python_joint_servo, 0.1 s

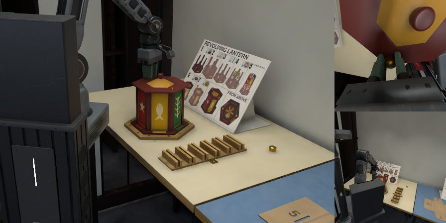R joints 44 5 127 1 47 65, 306 -232 990, 1 0 -100, -94 33 -1, 22. Torso joints 506. Base. Camera -1200 -533 1449, 92 14 -37, 16 -99 2
arm.servo_j([0.762, 0.092, 2.220, 0.009, 0.825, 1.137])
arm.gripper.move(0.022)
torso.move(0.506)
base.move(0.000, 0.000, 0.000)

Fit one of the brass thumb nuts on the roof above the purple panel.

arm.servo_j([0.764, 0.090, 2.227, 0.012, 0.811, 1.646])
arm.gripper.move(0.017)
